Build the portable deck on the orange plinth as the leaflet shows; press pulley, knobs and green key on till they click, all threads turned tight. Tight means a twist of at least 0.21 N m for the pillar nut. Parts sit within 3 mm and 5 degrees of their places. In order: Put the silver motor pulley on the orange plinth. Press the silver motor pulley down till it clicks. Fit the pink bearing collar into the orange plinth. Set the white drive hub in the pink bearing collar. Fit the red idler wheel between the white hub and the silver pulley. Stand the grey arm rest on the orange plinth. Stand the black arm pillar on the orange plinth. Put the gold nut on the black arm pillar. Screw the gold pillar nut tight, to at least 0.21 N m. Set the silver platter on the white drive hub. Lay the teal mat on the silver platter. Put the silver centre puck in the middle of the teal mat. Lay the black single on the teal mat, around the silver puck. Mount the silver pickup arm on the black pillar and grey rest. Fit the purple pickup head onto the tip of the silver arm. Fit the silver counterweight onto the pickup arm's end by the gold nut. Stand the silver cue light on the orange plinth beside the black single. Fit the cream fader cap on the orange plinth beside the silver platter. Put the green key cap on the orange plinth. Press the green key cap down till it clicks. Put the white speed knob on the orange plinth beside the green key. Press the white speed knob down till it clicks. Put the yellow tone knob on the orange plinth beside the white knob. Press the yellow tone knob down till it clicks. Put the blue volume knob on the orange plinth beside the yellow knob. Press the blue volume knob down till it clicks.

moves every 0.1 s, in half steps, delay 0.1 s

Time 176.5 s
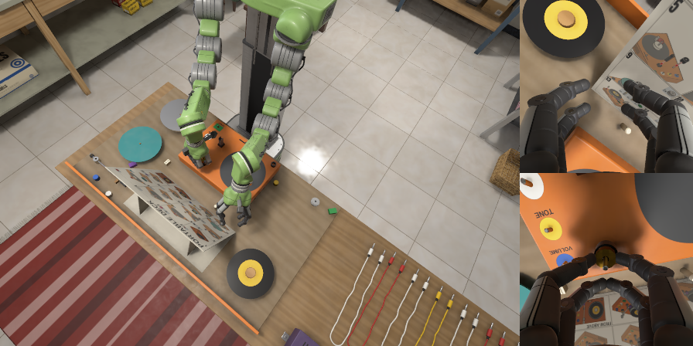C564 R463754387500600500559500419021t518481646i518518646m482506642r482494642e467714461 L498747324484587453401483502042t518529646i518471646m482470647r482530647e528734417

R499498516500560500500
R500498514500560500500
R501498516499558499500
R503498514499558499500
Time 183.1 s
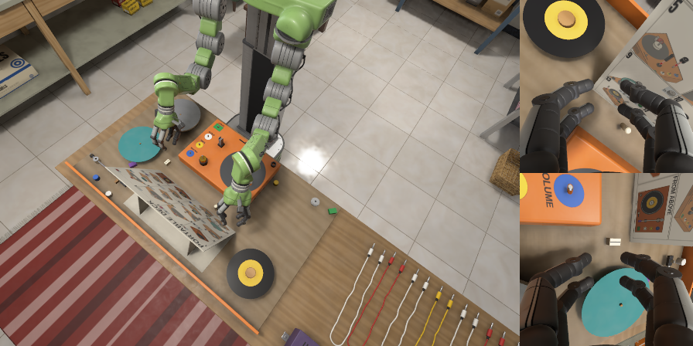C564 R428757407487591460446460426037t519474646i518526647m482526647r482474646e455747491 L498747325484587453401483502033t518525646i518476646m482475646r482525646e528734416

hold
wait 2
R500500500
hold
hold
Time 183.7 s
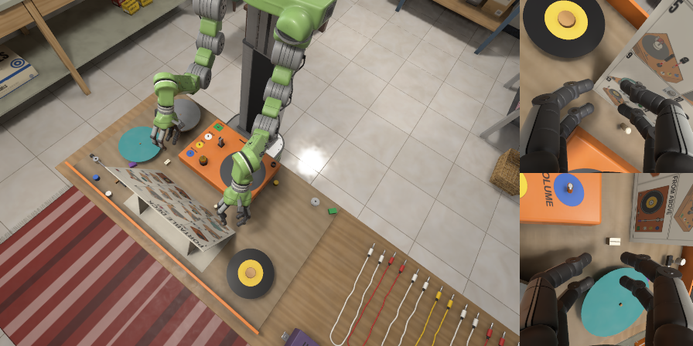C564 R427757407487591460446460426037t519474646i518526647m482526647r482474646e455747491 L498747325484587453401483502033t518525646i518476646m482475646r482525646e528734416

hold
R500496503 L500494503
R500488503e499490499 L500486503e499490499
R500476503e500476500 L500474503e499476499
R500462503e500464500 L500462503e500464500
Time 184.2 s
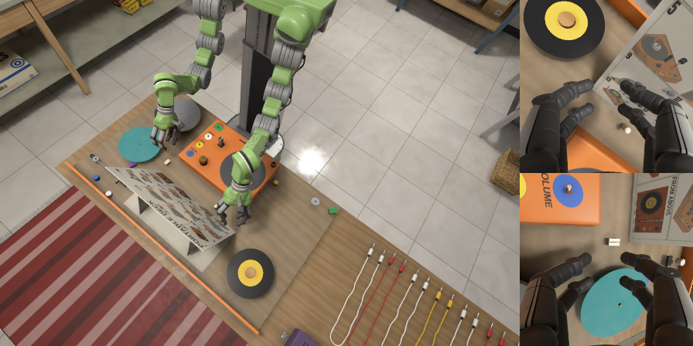C564 R428757407487591460446460426037t519474646i518526647m482526647r482474646e455746491 L498746324484587453401483502033t518525646i518476646m482475646r482525646e528734416

R501452504e500456497 L500452503e499456499
R501444504e497450494 L500444506e497450497
R500444503e499450496 L499444504e497450497
R499448501e499450496 L500448503e499450499
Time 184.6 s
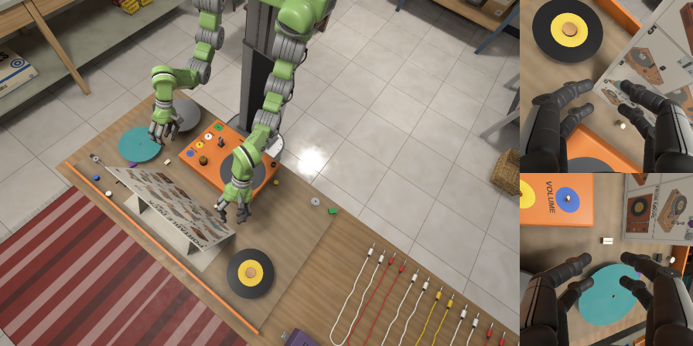C564 R428747407487591460446460426037t519474646i518526647m482526647r482474646e455737490 L498737325484587453401483502033t518525646i518476646m482475646r482525646e528725415

R499454504e499454499 L500452503e499452499
R499454504e499454499 L500452503e500454500
R500454503e499454499 L499454504e499456499
R500452503e500454497 L499452504e499454499
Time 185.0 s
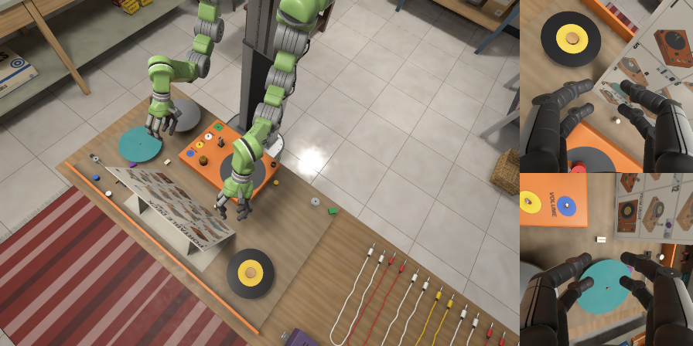C564 R428738407487591460446460426037t519474646i518526647m482526647r482474646e455728490 L498727324484587453401483502033t518525646i518476646m482475646r482525646e528715415

R500454503e500454497 L500452503e499454499
R500454503e499454499 L500454503e500454500
R500452503e499454499 L500452503e500454500
R500454503e499456499 L500454503e500456500
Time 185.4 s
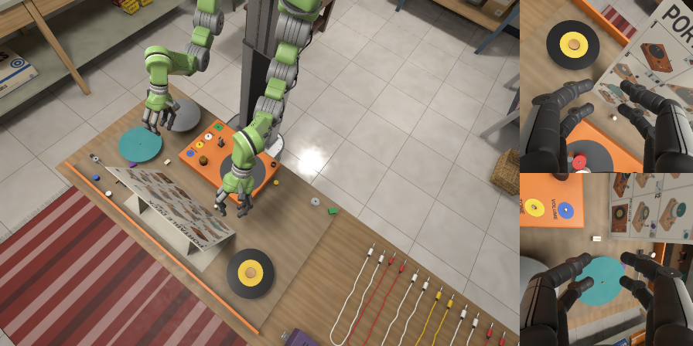C564 R428727407487591460446460426037t519474646i518526647m482526647r482474646e455716490 L498716324484587453401483502033t518525646i518476646m482475646r482525646e528703415

R499454504e499456499 L500454503e499456499
R499454504e499456499 L501454504e499456499
R500456503e499456499 L500454506e499456499
R501458504e500458500 L499456504e500458500
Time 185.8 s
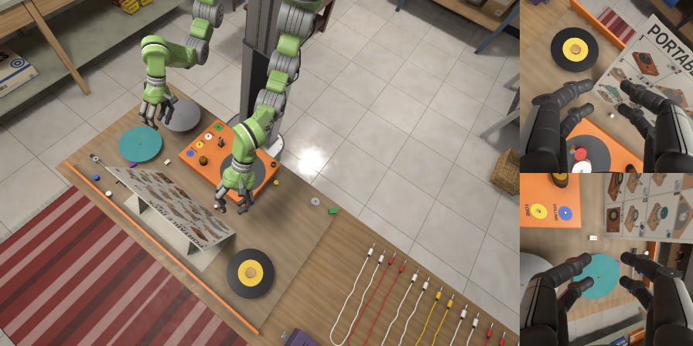C564 R427719407487591460446460426037t519474646i518526647m482526647r482474646e455709490 L498708324484587453401483502033t518525646i518476646m482475646r482525646e528697415

R501464504e501462501 L499462504e499460501
R500474503e501470501 L500474503e500470503
R500488503 L500486503
hold
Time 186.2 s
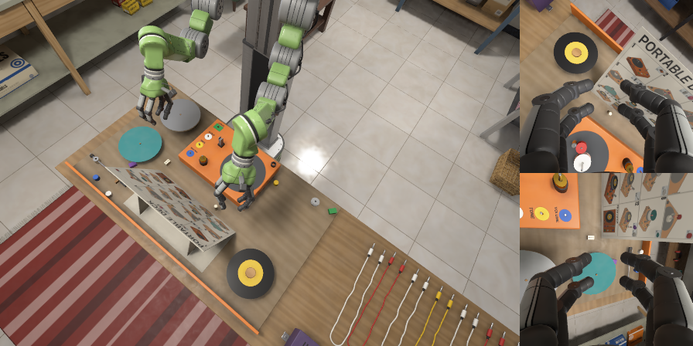C564 R428711407487591460446460426037t519474646i518526647m482526647r482474646e455701491 L498701325484587453401483502033t518525646i518476646m482475646r482525646e528688416

hold
hold
R499496504
Rt500501500i500499500m500499500r500501501
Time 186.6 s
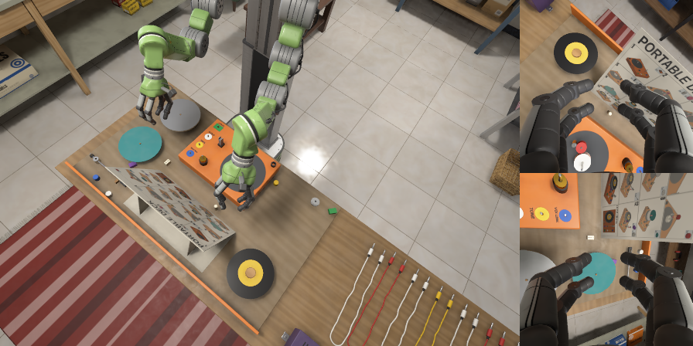C564 R428712407487591460446460426037t519474646i518526647m482526647r482474646e455701491 L498701324484587453401483502033t518525646i518476646m482475646r482525646e528688416

R497502508503490506500t500503500i500495499m500496499r500503500
R494510514507476510500t500501500i500499500m500499500r500500501
R493514518508466511500r500501500
R493514518508464511500 L500498506
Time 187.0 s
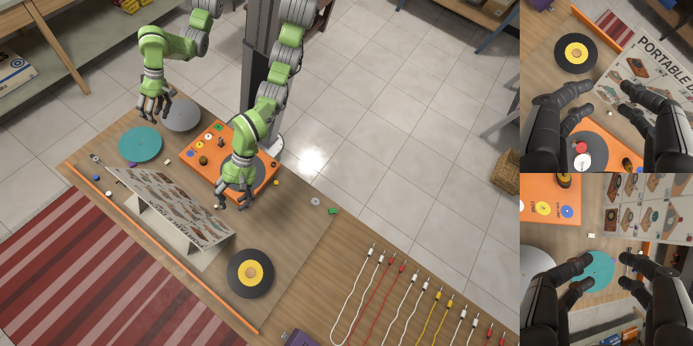C564 R427712408487591461453460421032t519476646i518524646m482524646r482475647e455701492 L498701324484587453401483502033t518525646i518476646m482475646r482525646e528688416

R493514518507464513500 L496506521501496501500
R490514518507466513500 L489514542506488506500
R492514520508466511500 L483524565510480510500
R492514520508466511500 L479530581513476510500
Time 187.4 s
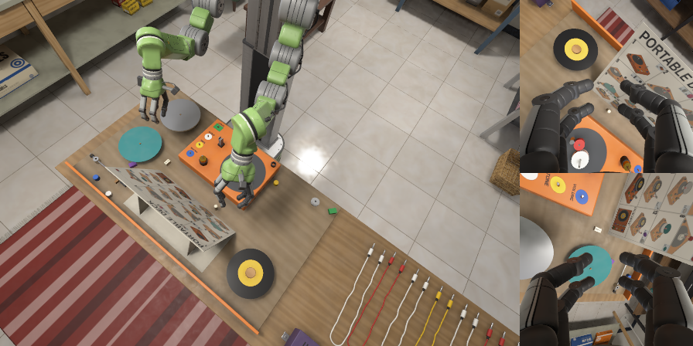C564 R425716412489592464481462409034t519475646i518525647m482525646r482475647e455701495 L496703330485587454402481496033t518525646i518476646m482475646r482525646e528692420

R493514518507464510500 L475538593514474511500
R493514518507464510500 L475540599517470511500
R493514518507466510500 L473542603518468513500
R493516518507466510500 L473544603518468513500
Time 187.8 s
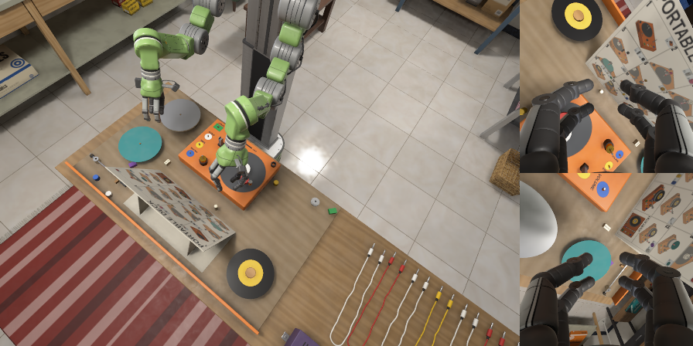C564 R424719414491594466504466406034t519475646i518525647m482525646r482475647e455702496 L492710346485590459406475478033t518525646i518475646m482475646r482525646e528698429

R493516518507464510500 L473546603518468510500
R492514517507464510500 L472544602518468510500
R492514517507464510500 L472544602518468510500
R492514517507464510500 L473544603517468508500
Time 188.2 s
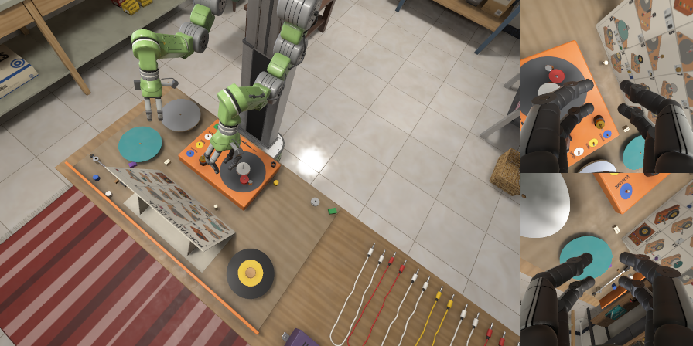C564 R423722418492595469530472409034t519475646i518525647m482525646r482475647e454702499 L487719366486593466416471454033t518525646i518475646m482475646r482525646e529705442

R494514517507464510500 L473544603518466507500
R494514517506464508500 L473544603518466507500
R494516517507464507500 L475546602518466507500
R492514517507464507500 L473546603517466506500
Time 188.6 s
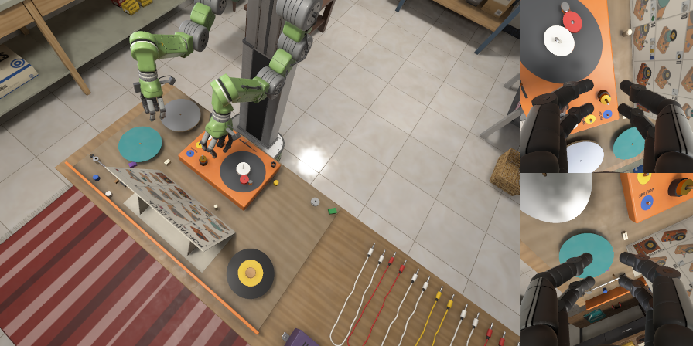C564 R421726421494596471554479419034t519475646i518525647m482525646r482475647e454702501 L481728387488596474431473433033t518525646i518475646m482475646r482525646e531710453

R494514517506464508500 L473546603517466506500e520514542
R494516517506464508500 L475544602517466506500e521510538
R494514517506464508500 L475544602517466506500e521510533
R493514518507464507500 L475544602516466504500
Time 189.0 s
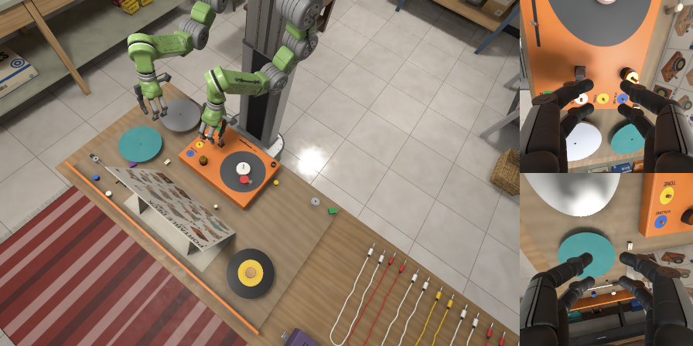C564 R419729424496597474575486435034t519475646i518525647m482525646r482475647e454701503 L476737408489598482450479416033t518525646i518475646m482475646r482525646e535713462

R494514517506464506500 L475546602517466503500
R493516516506464506500 L475544602517466503500
R493516516504464507500 L475542599517468503500
R494514517504464507500 L475540596516468501500
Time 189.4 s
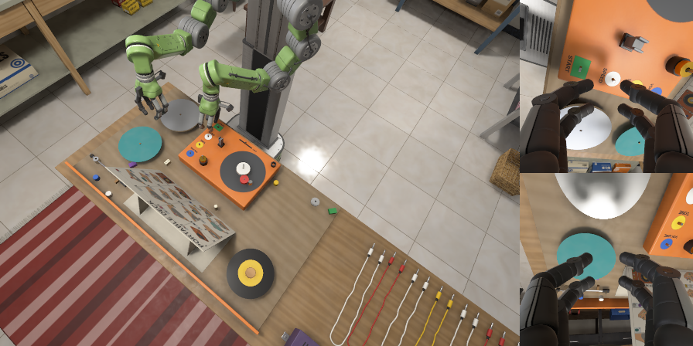C564 R418732427498597478589492456034t519475646i518525647m482525646r482475647e454701504 L470747429491599489473487405033t518525646i518475646m482475646r482525646e539717467

R494514517506464506500 L479538586514470500500
R494514517506464506500 L480532576513474501500
R494516517504464504500 L484526564510480501500
R494514517504462504500 L489522551508484500500
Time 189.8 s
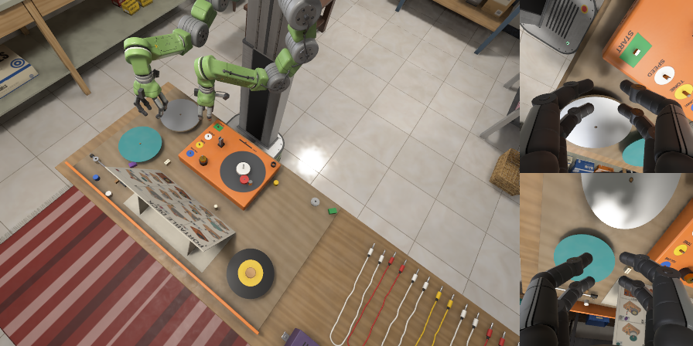C564 R416736431499598481598497480034t519475646i518525647m482525646r482475647e454700505 L466755447492600496494496400033t518525646i518475646m482475646r482525646e540721469

R493516516504462504500 L493512530506490500500
R493514516504464504500 L499504513
R494514517504464504500
R496514516503464506500 L501500501501500501500
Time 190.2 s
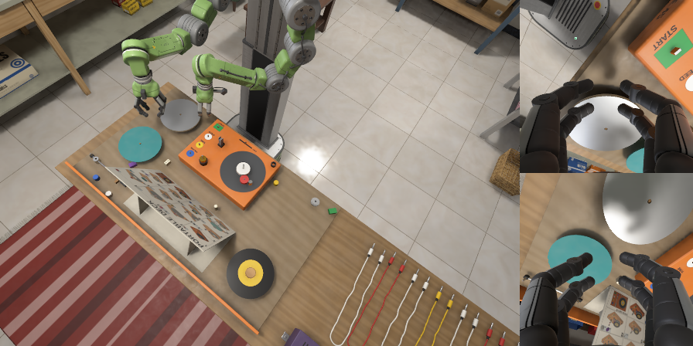C564 R415739434501599484600500507034t519475646i518525647m482525646r482475647e453700507 L464758454492600499502499400033t518525646i518475646m482475646r482525646e539722470

R496516516504462504500
R494516517504462504500
R493514518503462503500
R494514517503464503500
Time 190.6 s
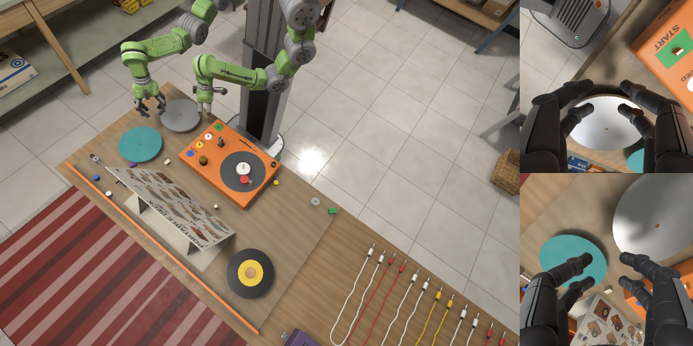C564 R413743437502599487594503533034t519475646i518525647m482525646r482475647e453700508 L464758454492600500502500400033t518525646i518475646m482475646r482525646e540722470

R494514517503464503500
R493514516503464503500
R494516517503462503500
R496514516503462503500
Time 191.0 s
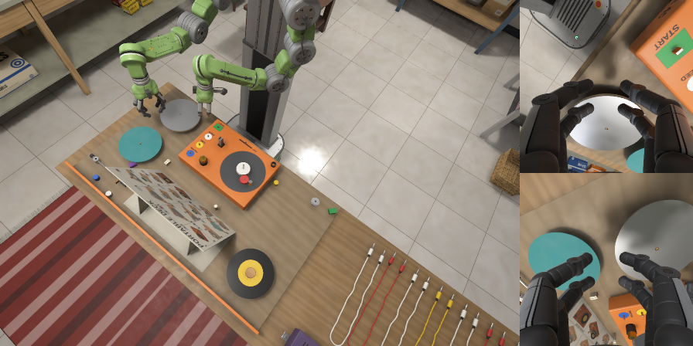C564 R412746440504599489582503557034t519475646i518525647m482525646r482475647e453699509 L464758454492600500502500400033t518525646i518475646m482475646r482525646e540722470

R496514516503462500500
R493514516503464500500
R493516516501464501500
R494516517501462501500
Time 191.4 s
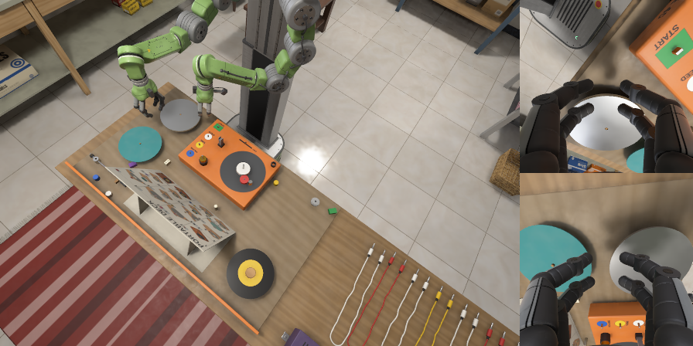C564 R410750444505600493562502579034t519475646i518525647m482525646r482475647e452699510 L464758454492600500502500400033t518525646i518475646m482475646r482525646e540722470

R496514518503462500500
R494514517503462500500
R494514514501464501500
R494514514501462501500e497490503 Le500502500
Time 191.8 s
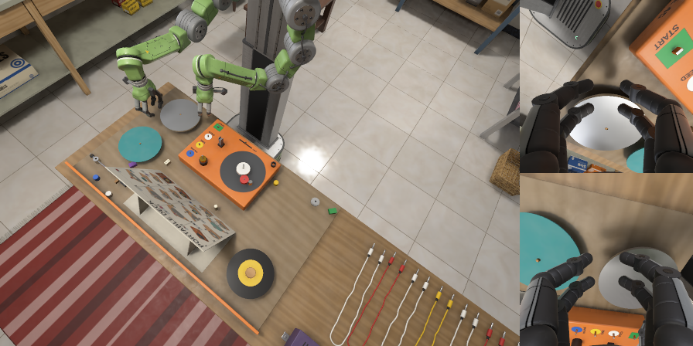C564 R409753447507600496541501591034t519475646i518525647m482525646r482475647e452698510 L464758454492600500502500400033t518525646i518475646m482475646r482525646e540722470

R494514517501462499500
R494514517501462499500
R494514517501464499500
R496514516501464499500
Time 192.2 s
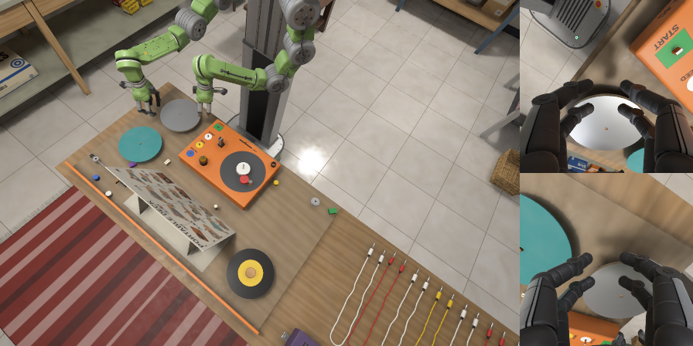C564 R407756450508600499515500599034t519475646i518525647m482525646r482475647e451697510 L464758454492600500502500400033t518525646i518475646m482475646r482525646e540722470

R497510511500474500500
hold
hold
hold
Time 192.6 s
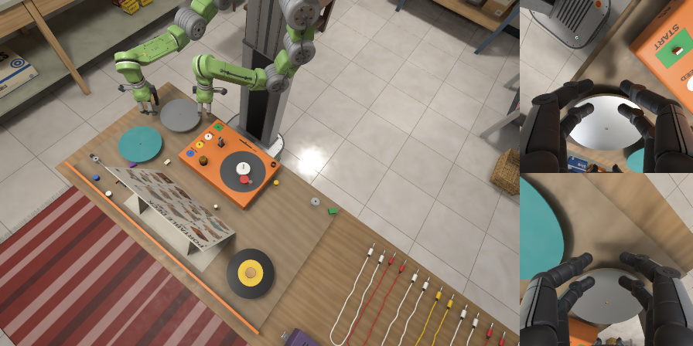C564 R406758452509600501497500600034t519475646i518525647m482525646r482475647e451697511 L464758454492600500502500400033t518525646i518475646m482475646r482525646e540722470

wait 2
R503500500 L504500499
hold
R503498500
hold
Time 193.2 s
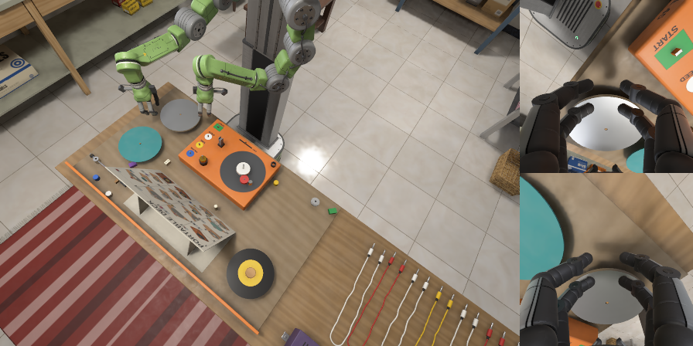C564 R406758452509600501497500600034t519475646i518525647m482525646r482475647e451697511 L464758453492600500502500400033t518525646i518475646m482475646r482525646e540722470

hold
R501514501 L503514500
R501530499 L504530499
R499536499 L504538499
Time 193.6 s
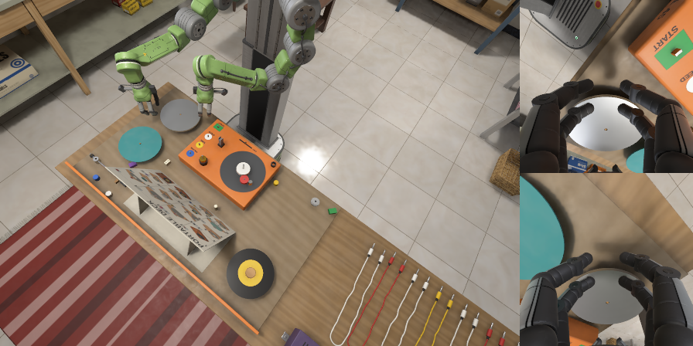C564 R407759452509600501497500600034t519475646i518525647m482525646r482475647e451697511 L464759453492600500502500400033t518525646i518475646m482475646r482525646e540722470

R497534500 L506536500
R499530501 L506530500
R501522501 L504522501
R504514501 L501512501
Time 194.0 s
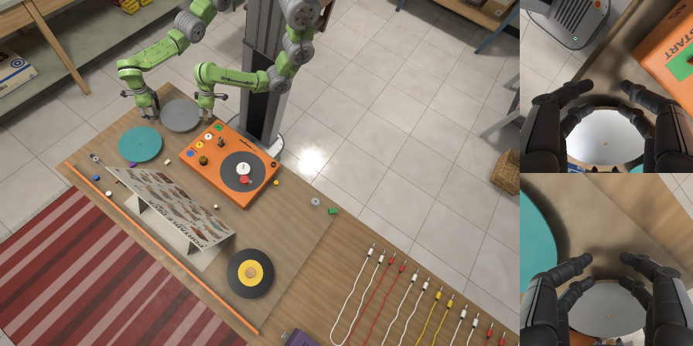C564 R406766451509600501498499600034t519475646i518525647m482525646r482475647e450700510 L465767453492600500502500400033t518525646i518475646m482475646r482525646e542724470

R506506503 L499508501
R508502503 L496502501
R510500501 L493500501
R511498500 L492498500
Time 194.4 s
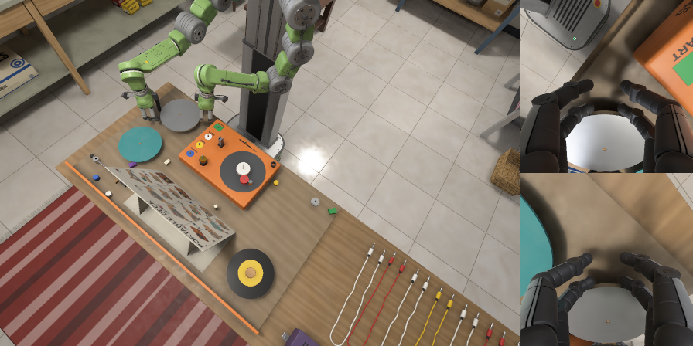C564 R407769452509600501498500600034t519475646i518525647m482525646r482475647e451701511 L464769453492600500502500400033t518525646i518475646m482475646r482525646e542724470

R511498500 L492500500
R513498501 L492498500
R514500503 L490498501
Rr500499500
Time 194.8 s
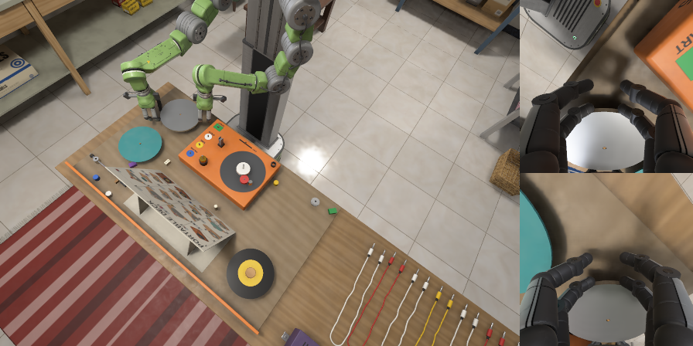C564 R408768452508600500497500600034t519475646i518525647m482526647r482476647e452701511 L463769453492600500502500400033t518525646i518475646m482475646r482525646e541724470

R513502501500502497500 Lm500500501
Rm500498500 L492496500
Lm500499501
R513498501m500497500 L492494500
R513484501m500497499 L492478500
R513464501r500498500 L490458499500502503500
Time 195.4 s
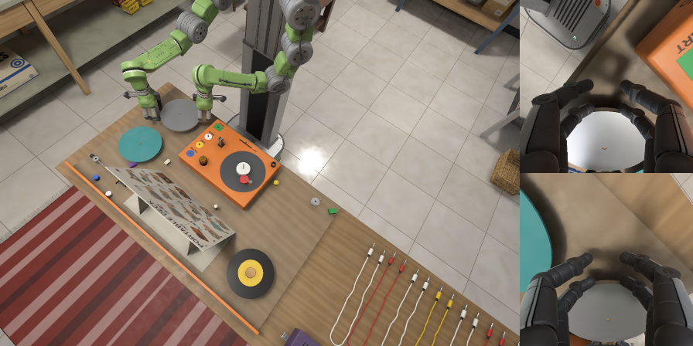C564 R408768452508600500497500600034t519475646i518525647m482526647r482476647e452701511 L463769453492600500503500400034t518525646i518475646m482476647r482526647e541724470

R511442500500504497500m500497499 L489434494499504504500
R513426499500508497500m500497499 L490420490499506504500r500498500
R511418492500508497500 L490410482500508503500m500498500
R508418483501508496500 L486410472500508503500
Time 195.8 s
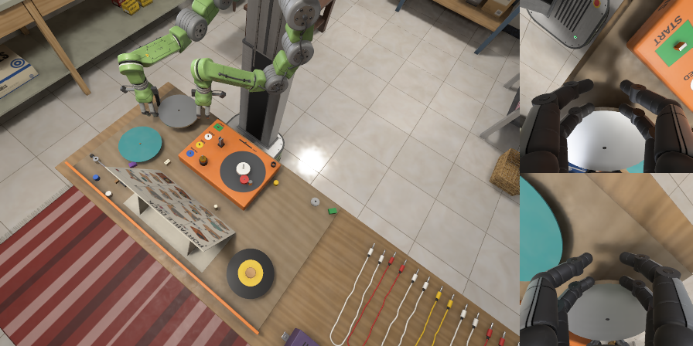C564 R408758452507600500499500600034t519475646i518525647m482526647r482475647e452697512 L462759452492600500501500400034t518525646i518475646m482476647r482526647e538722469

R503428463501508496500 L482422453499508501500r500497500
R500444446501508496500m500497500 L479438436499508501500
R507468431500508497500 L486460421501508501500r500497499
R518486425500508497500r500500501 L497478415500508503500
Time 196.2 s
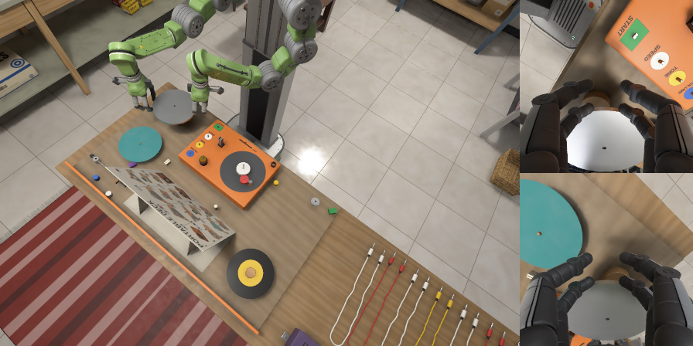C564 R406744445508600500504500600034t519475646i518525647m482525646r482474647e448690506 L461745443492600500496500400034t518525646i518475646m482475647r482526647e531715466

R541496428500508497500 L518488417500508503500
R561496434497508497500m500497499 L538490425500508503500
R575496439497508497500r500501499 L554492432497508503500
R581494445499508499500 L559492438497510503500r500498499
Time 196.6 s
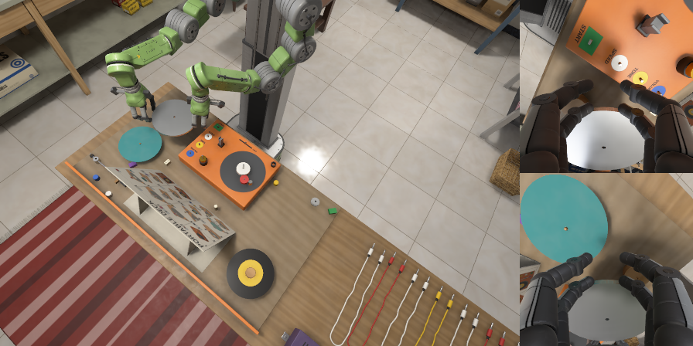C564 R411742429508600500510500600034t519475646i518525647m482525647r482474647e447689495 L466743424492600502491501400034t518525646i518475646m482475647r482525647e531712461

R585496449500508497500 L561492442499510501500
R583498450499508496500 L561492445500508503500
R585498452499508496500 L561494445500508503500
R586496453497508497500m500496499 L562494446499508501500
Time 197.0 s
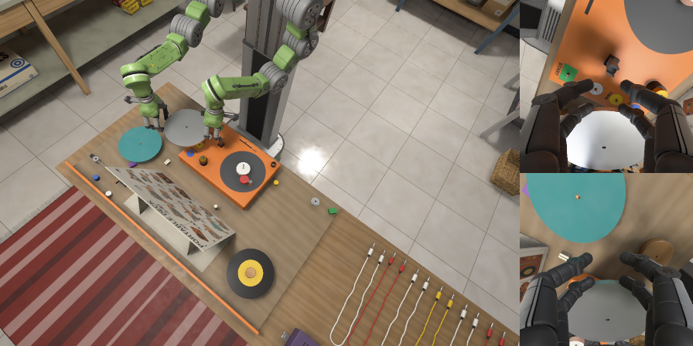C564 R424742421508600500514499599034t519475646i518525647m482526647r482475646e451689491 L478743412492600502486500401034t518525646i518475646m482475647r482525647e535711460

R589496456497508497500 L565494449499508501500m500499499
R589496459499508496500 L565494452499508501500
R590496460500508497500 L566494453500508500500
R589494459499508499500 L565494455500508500500
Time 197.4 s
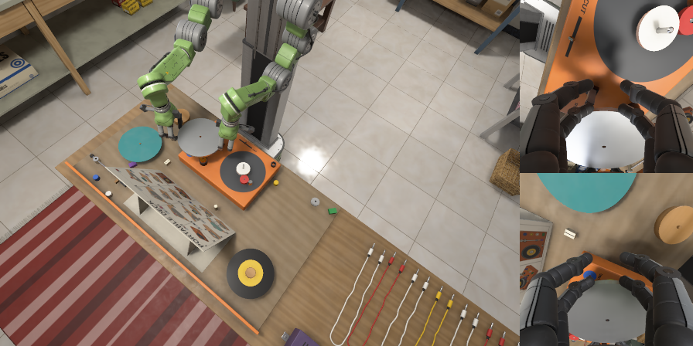C564 R439742411508600499519500598034t519475646i518525647m482525647r482475646e456690486 L493743401492600502481500402034t518525646i518475646m482475646r482525647e538709459

R589496459497508497500e530490470 L565494455500508503500
R588494460497508497500 L565496455500508503500
R589494462499508496500 L564494453499510501500m500500501
R589494462499508496500r500501500 L565496455499510501500
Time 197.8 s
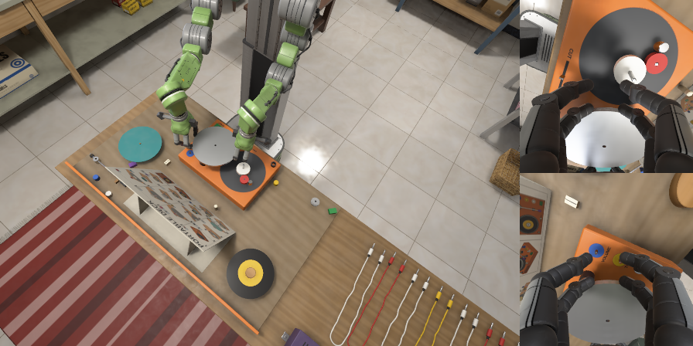C564 R456743402507600499524499597034t519475646i518525647m482525647r482475646e463688479 L509743389492600502476500403034t518525646i518475646m482475646r482525646e541706455

R589492459497508497500m500495498 L565494455499508501500
R588492460497508497500 L564494456501508501500r500497499
R582492463497508497500 L558496459501508501500
R578494467497508497500 L552498462499508501500
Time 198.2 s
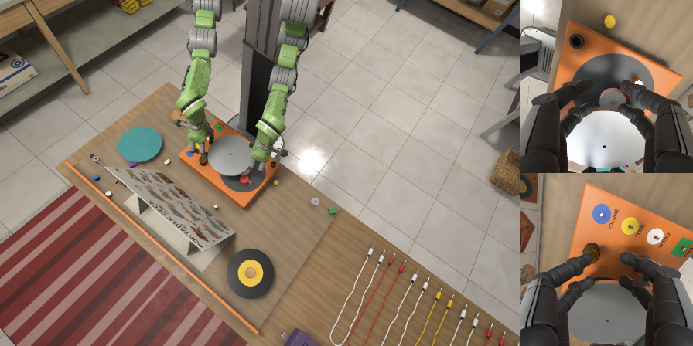C564 R470743395507600498528499596034t519475646i518525647m482525646r482475647e468686474 L523742379492600503472500404034t518525646i518475646m482475647r482526647e542704450

R562500475r500501500 L538504473
R547504482 L524508484499504501500
R528502492m500496499 L507506496
Lr500496499
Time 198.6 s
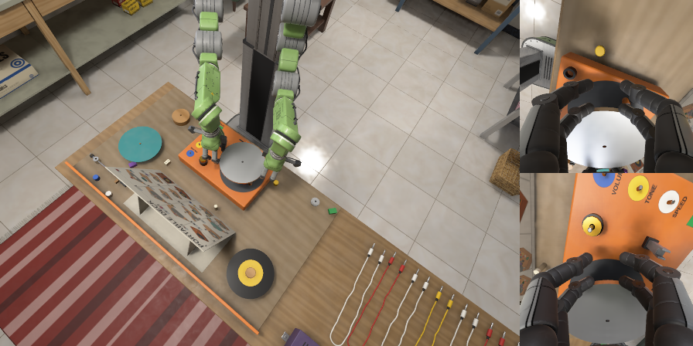C564 R481744390507600498532500595034t519475646i518525647m482525646r482475647e473684469 L533744372492600503469500405034t518525646i518475646m482475647r482526646e544703445

hold
hold
hold
Rm500496500r500502500
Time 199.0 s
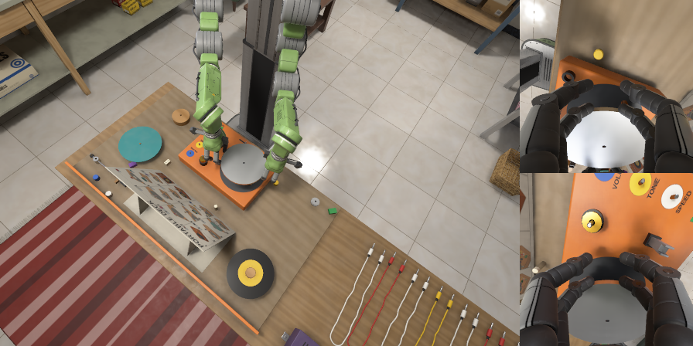C564 R482745389507600498532500595034t519475646i518525647m482525646r482475647e473684468 L534744371493600502468500405034t518525646i518475646m482475647r482525646e544703444

R511494500500502497500 L492498508
R510496501 L490500510
R507498501m500495499 L487502510r500496500
R507496501 L487502510
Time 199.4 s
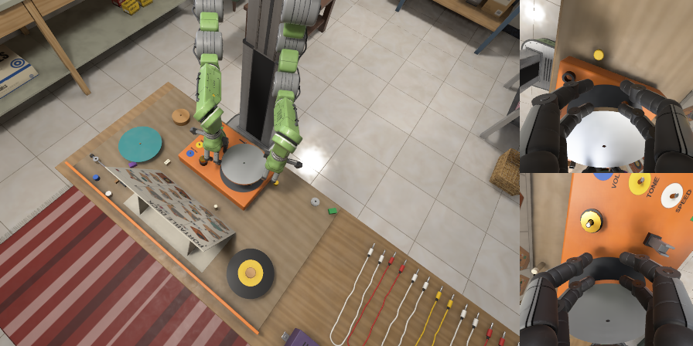C564 R482745389508600498532499595034t519475646i518525647m482526647r482475647e473684468 L534745372493600502468500405034t518525646i518475646m482475647r482525646e544703445

R510496501 L489502508
R511498500 L490504507
R511500500 L490504507r500496499
R511498500m500494498 L492504508
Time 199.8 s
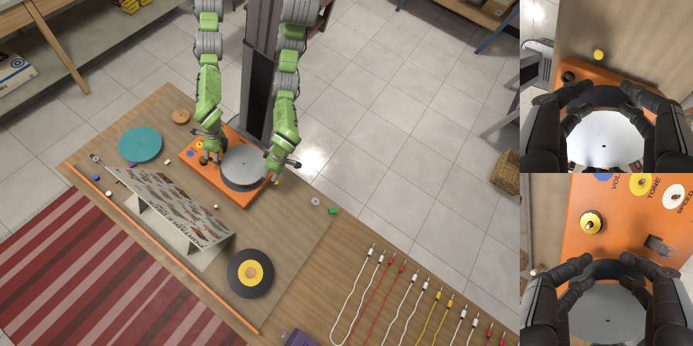C564 R482747389508600498532499595034t519475646i518525647m482526647r482475647e473685468 L533746372493600502469500405034t518525646i518475646m482475647r482525647e544704445

R510498501r500501499 L489504508
R508498500 L489504508
R508498500 L489502508r500496498
hold
